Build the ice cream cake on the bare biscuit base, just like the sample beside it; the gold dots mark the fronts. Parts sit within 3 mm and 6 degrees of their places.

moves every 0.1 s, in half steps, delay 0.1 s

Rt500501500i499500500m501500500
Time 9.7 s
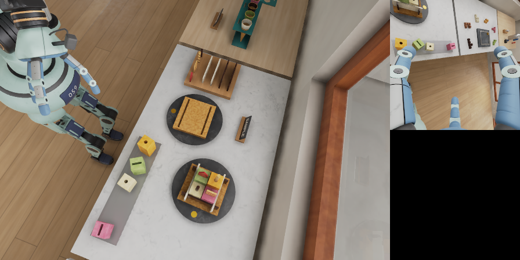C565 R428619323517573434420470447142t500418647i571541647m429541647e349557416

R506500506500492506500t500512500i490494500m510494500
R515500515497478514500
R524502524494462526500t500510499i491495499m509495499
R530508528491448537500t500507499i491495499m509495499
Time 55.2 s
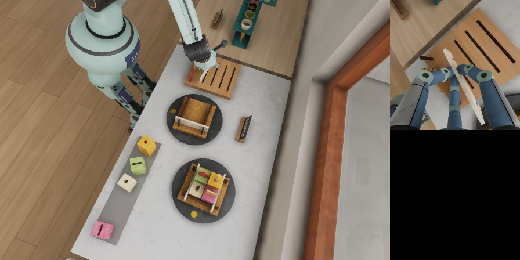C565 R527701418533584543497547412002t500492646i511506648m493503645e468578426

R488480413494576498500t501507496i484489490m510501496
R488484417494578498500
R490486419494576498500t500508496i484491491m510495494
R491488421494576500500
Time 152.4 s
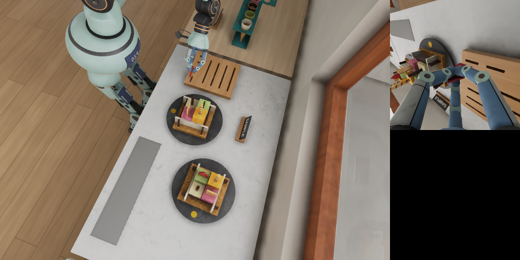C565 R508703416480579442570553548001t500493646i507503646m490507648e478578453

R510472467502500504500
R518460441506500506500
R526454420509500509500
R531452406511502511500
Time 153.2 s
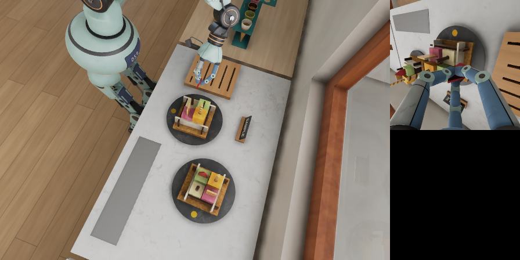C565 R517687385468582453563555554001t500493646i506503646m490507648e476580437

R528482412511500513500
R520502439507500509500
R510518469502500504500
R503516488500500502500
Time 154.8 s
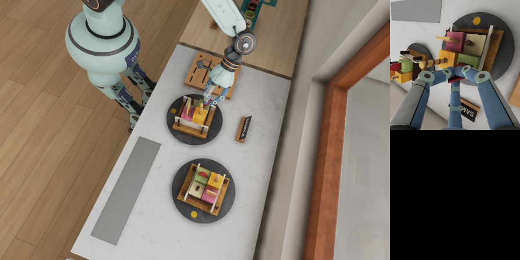C565 R523690367463584460556554562001t500493646i506503646m490507648e483589428

R488498501493500479500i491499496
hold
hold
hold
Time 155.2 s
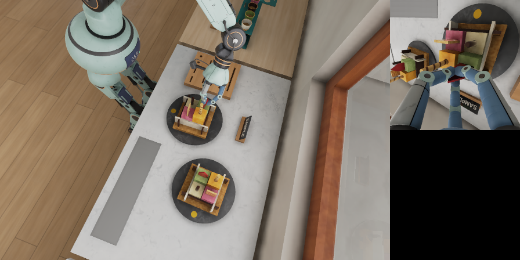C565 R521690367474586456563550560001t500493646i506504646m490507648e478584429

hold
hold
hold
hold
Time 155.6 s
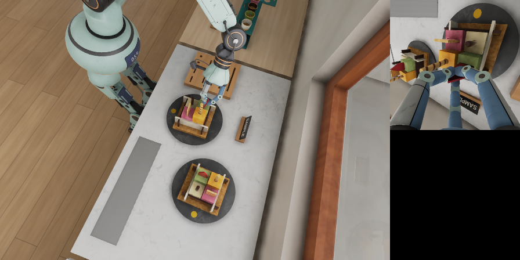C565 R521690367474586456563550560001t500493646i506504646m490507648e478584429

R494504504489498487500
R487506509480498477500
R485508515478498476500
R491510515479498483500
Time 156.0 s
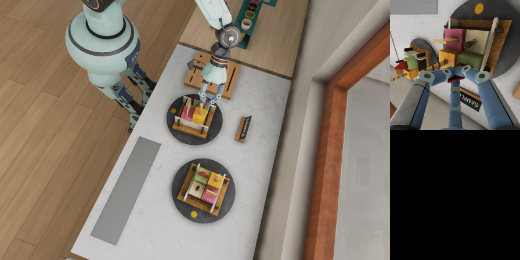C565 R521690368481584449567549557001t500493646i506504646m490507648e475580432

R497512512487498491500
R500512506492500495500
hold
Rm515488490
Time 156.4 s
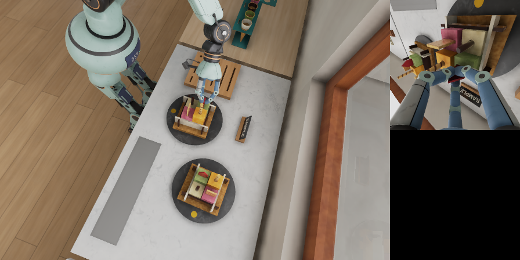C565 R520693370489579440570549552001t500493646i506504646m490507648e474579434

hold
hold
hold
hold
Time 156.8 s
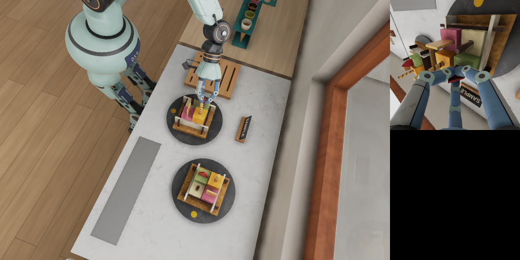C565 R520693370489579440570549552001t500493646i506504646m490507648e474579434

hold
R502500502
hold
hold
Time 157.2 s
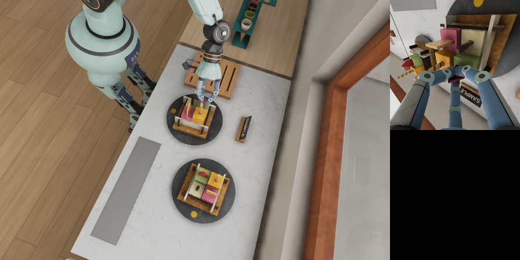C565 R520693370489579440570549552001t500493646i507504646m490507648e474579434

hold
hold
Rt500504498i496499498m508494495
Rt500499500i499500500m501500500
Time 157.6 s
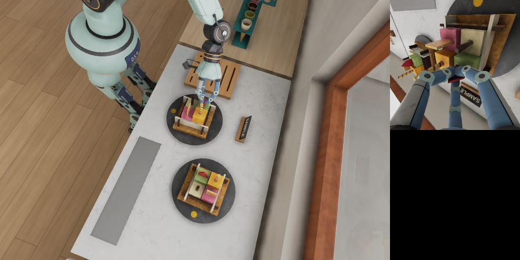C565 R520693370489579440570549552001t500493646i506504646m490507648e474579434

Rt500498500i502501500m498501500
Rt500496500i504502500m497502500
Rt500490500i509506500m492504499
Rt500490500i509506500m493503498
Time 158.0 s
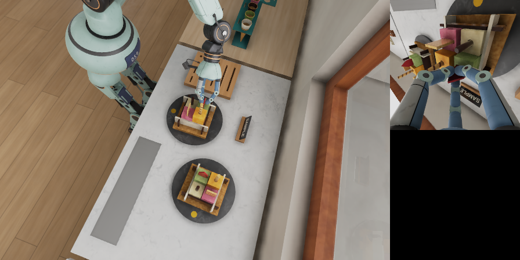C565 R520693370489579440570549552008t500489646i509505646m487508648e474579434

Rt500493500i506504500m497501499
hold
hold
Rm501499500
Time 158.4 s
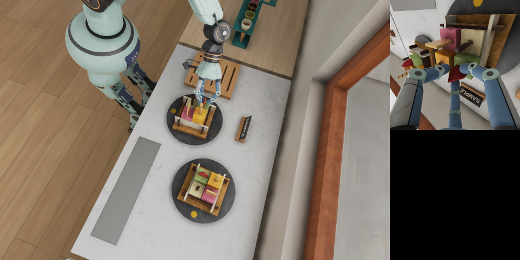C565 R520693370489579440570549552022t500481646i516509646m483510647e474579434

hold
hold
R498488502
R498468502
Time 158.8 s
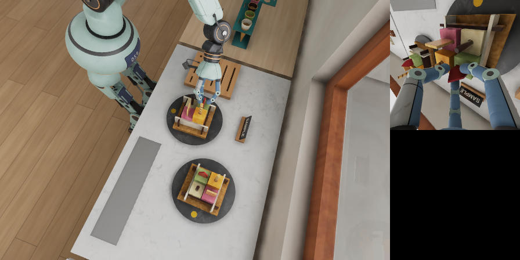C565 R520693370489579440570549552022t500481646i516509646m483510647e474579434

R500448500
R500440500
R500450500
R500474500
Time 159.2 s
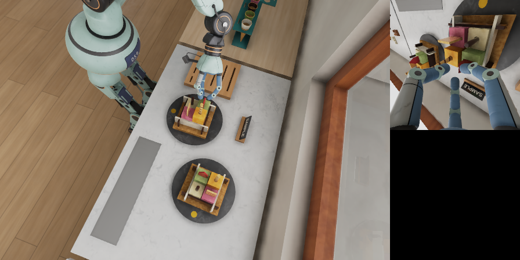C565 R520682370489579440570549552022t500481646i516509646m483510647e468573437

hold
hold
hold
hold
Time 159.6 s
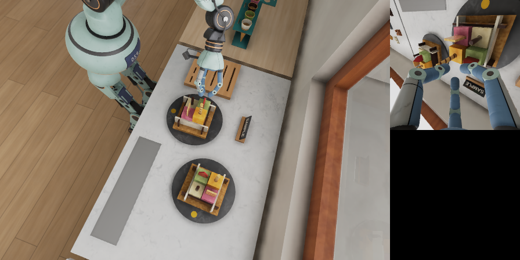C565 R520680370489579440570549552022t500481646i516509646m483510647e468573438

R507494521500502502500t500488500i511506500m490506500
R513486545500506504500t500476500i521512500m479512500
R519482571502514506500t500473500i524514501m476514500
R522484590501520510500
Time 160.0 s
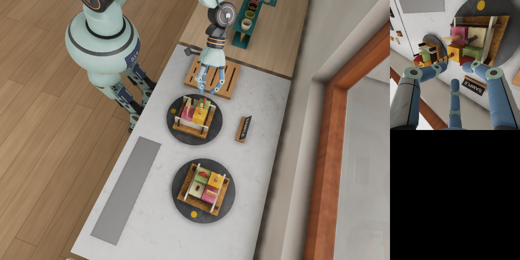C565 R521678377485579440571550549052t500465647i529516647m471517647e469573441

R521496578501516508500i509506500
R516504557502510506500
R506504530
R501502510
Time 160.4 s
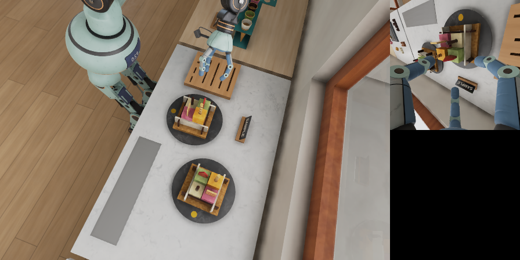C565 R525677391476578443573553543080t500452647i541524647m459524647e473575445

hold
hold
hold
hold
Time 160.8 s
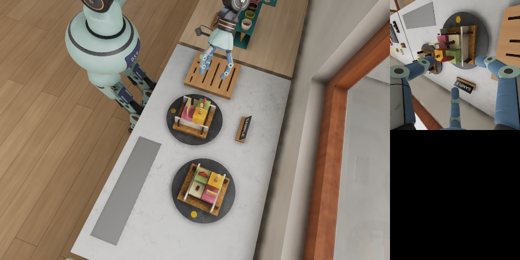C565 R525677393475579443573554542080t500452647i542525647m458524647e474575445

hold
hold
hold
hold
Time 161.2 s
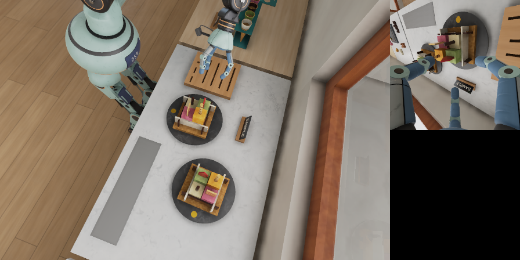C565 R525677393475579443573554542080t500452647i542525647m458524647e474575445

done
